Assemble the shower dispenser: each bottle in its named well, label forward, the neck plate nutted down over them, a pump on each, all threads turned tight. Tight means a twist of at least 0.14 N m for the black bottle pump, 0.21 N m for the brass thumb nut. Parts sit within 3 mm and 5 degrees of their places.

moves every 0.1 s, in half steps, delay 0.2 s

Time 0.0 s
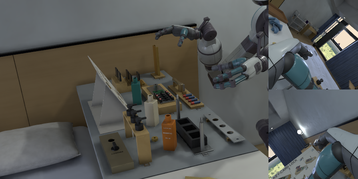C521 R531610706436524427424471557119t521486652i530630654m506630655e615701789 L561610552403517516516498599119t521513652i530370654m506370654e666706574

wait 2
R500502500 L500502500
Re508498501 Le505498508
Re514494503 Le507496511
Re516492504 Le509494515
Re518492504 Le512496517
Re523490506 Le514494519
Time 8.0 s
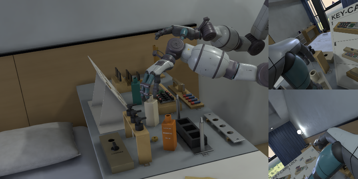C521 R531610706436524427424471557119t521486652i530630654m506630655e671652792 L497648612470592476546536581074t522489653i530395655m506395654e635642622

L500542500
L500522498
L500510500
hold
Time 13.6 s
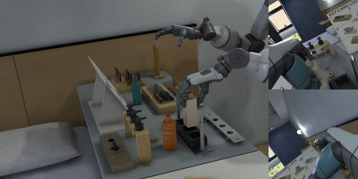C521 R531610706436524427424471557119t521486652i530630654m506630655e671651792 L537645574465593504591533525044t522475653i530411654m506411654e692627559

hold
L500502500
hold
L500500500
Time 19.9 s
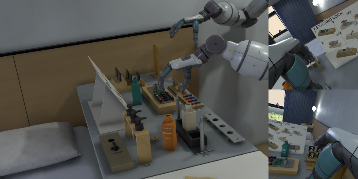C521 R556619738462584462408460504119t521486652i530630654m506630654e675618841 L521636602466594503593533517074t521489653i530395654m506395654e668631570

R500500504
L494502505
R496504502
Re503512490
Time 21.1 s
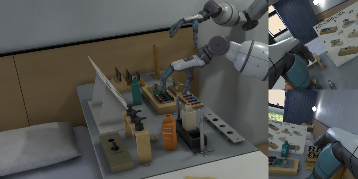C521 R556619739462584462408460504119t521486652i530630654m506630654e676622838 L525637596465594504592533518074t521489653i530395654m506395654e673630566

Re511538467
Re516552452
Re515554448
Re515554444
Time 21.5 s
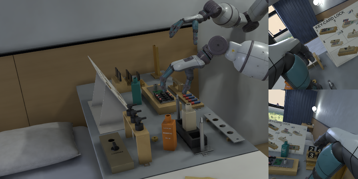C521 R556619739462584462408460504119t521486652i530630654m506630654e677625835 L525637596466594504593533518074t521489653i530395654m506395654e673630566

Re511548447
hold
hold
hold
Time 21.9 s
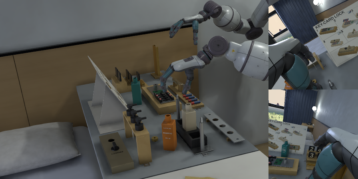C521 R555619739462584462408460504119t521486652i530630654m506630654e680635824 L525637596465594504592533518074t521489653i530395654m506395654e673630566

L493496513
L485494530500502500500
L469490557498504500500
L459488580496506500500
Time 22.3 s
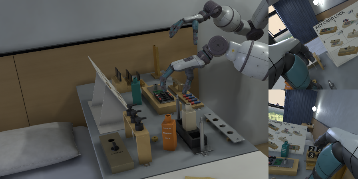C521 R556619739462584462408460504119t521486652i530630654m506630654e680636823 L524636596465594504592533518074t521489653i530395654m506395654e673630566

L447486599496506500500
L442488608496506500500
L440492612496508500500
L442492612496508502500
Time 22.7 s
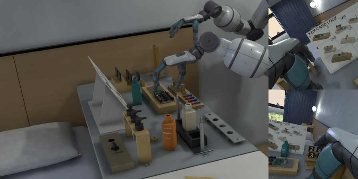C521 R555619739462584462408460504119t521486652i530630654m506630654e680636823 L517634611465594503593534515074t521489653i530395654m506395654e662632574

L442496612498508502500
L442500614498508502500
L440504612496508500500
L440506612496508502500e433494577
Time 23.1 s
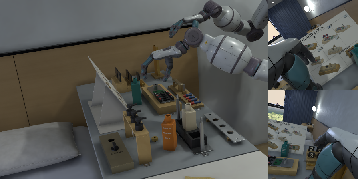C521 R555619739462584462408460504119t521486652i530630654m506630654e680636823 L505632633465594503593534509074t521489653i530395654m506395654e646635589

L440510612496506502500e439492576
L444514610496506502500
L447514603496508502500
L452516591
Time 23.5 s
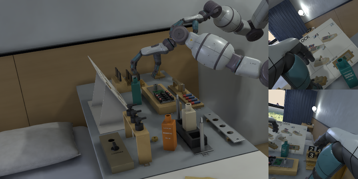C521 R555619739462584462408460504119t521486652i530630654m506630654e680637823 L492634656465594502594535503074t521489653i530395654m506395654e632634605

L464514568500504502500
L478510544500504502500
L490504519
hold
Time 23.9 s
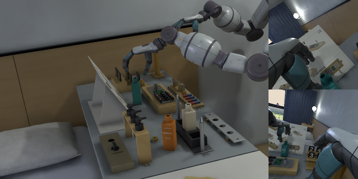C521 R555619739462584462408460504119t521486652i530630654m506630654e680637823 L483637675465594501594535499074t521489653i530395654m506395654e622631620

hold
hold
hold
hold
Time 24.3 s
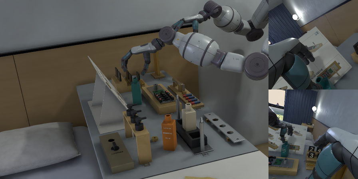C521 R556619739462584462408460504119t521486652i530630654m506630654e680636823 L481637677464593502593536498074t521489653i530395654m506395654e621631621

hold
L500502498
hold
L500502500
hold
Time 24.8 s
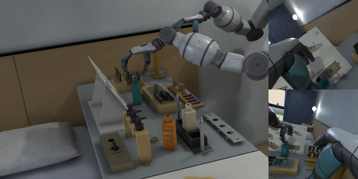C521 R555619739462584462408460504119t521486652i530630654m506630654e680636823 L481637677464593502593536498074t521489653i530395654m506395654e622631621

hold
L498512500
L498526498500498500500
L498552498
L496568498
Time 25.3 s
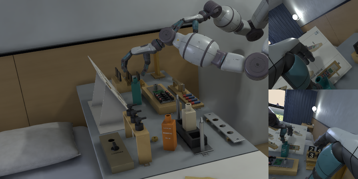C521 R556619739462584462408460504119t521486652i530630654m506630654e680636823 L481639677464593502593536498074t521489653i530395654m506395654e622631621

L498580500
L498576500e516516504
L500564500e514512503
L502544500e510508503
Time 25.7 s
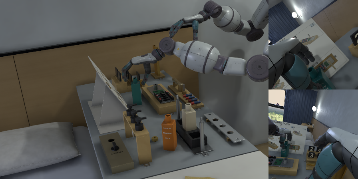C521 R555619739462584462408460504119t521486652i530630654m506630654e680637823 L480652677464593502593536499074t521489653i530395654m506395654e625634623

L500520502e506504503
Le502500502
hold
hold
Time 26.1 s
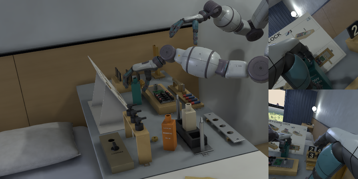C521 R555619739462584462408460504119t521486652i530630654m506630654e680636823 L480660677464593502593536499074t521489653i530395654m506395654e627636624

hold
Lt500494500i500504500m500503500
Lt500491500i500507500m500507500
Lt500489500i500510500m500510500
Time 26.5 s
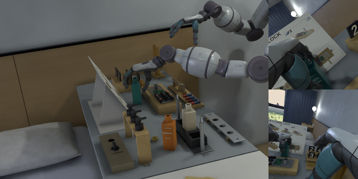C521 R556619739462584462408460504119t521486652i530630654m506630654e681636823 L480660677464593502593536499074t521489653i530395654m506395654e627636624

Lt500489500i500511500m500511500
Lt500490500i500511500m500510500
Lt500492500i500505500m500506500
Lt500500499i500501500m500499500
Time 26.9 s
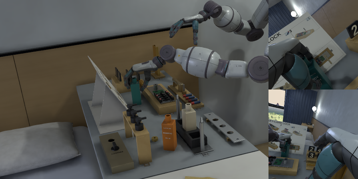C521 R556619739462584462408460504119t521486652i530630654m506630654e681636823 L480660677464593502593536499049t521476653i530408655m506407654e627636624

Lt501493498i500504499m500501499
Lt501487497i500509498m500503499
Lt501485497i500509498m500504499
L502496500t501484497i500511498m500506499
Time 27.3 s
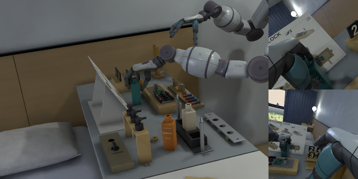C521 R555619739462584462408460504119t521486652i530630654m506630654e681636823 L480660677464593502593536499047t522476653i530409654m506408654e627636624

L502488498
L503472494500498500500
L508450483
L519430470500496500500
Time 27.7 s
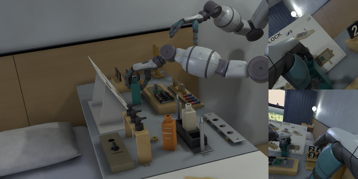C521 R555619739462584462408460504119t521486652i530630654m506630654e681636823 L481659677464593502593536499045t521475653i530411654m506410654e627636624

L530414451
L538416434500494498500e512492441
L546428417500492498500
L553444407500492498500
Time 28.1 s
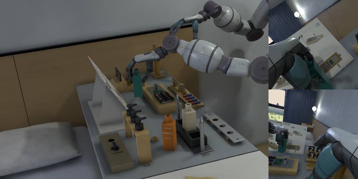C521 R555619739462584462408460504119t521486652i530630654m506630654e681636823 L485644670463593501593537501045t522475653i530411654m506410654e628635618

L559454398500492498500
L560458394500490496500
L562462394500490496500
L562462394500490496500e549490421
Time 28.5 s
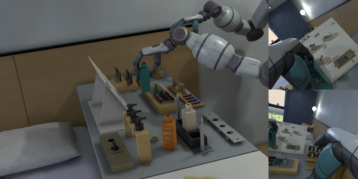C521 R555619739462584462408460504119t521486652i530630654m506630654e681636823 L496633651464593499593536506045t522475653i530411654m506410654e634635604

L562462392500490498500e551486419
L562462392500490498500
L562462392500490496500
L562464392500490496500
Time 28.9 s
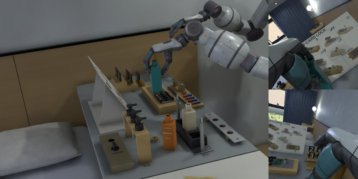C521 R555619739462584462408460504119t521486652i530630654m506630654e681636823 L509625630465594497593535513045t522475653i530411654m506410654e644633589

L562470392500490496500
L561492396500490498500
L553514405500490498500
L545550421500492498500
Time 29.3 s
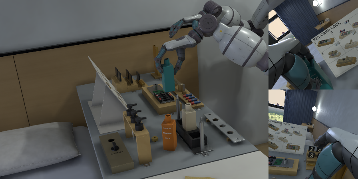C521 R555619739462584462408460504119t521486652i530630654m506630654e681636823 L521619608467594494592533519045t522475653i530411654m506410654e655630575

L533578443e572508479
L523600462498496498500e566516494
L514600475
L509584485
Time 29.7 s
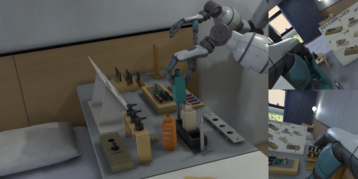C521 R556619739462584462408460504119t521486652i530630654m506630654e681636823 L530630594468595493592533523045t522475653i530411654m506410654e671630567

L505560491
L502532498
L500512500
hold
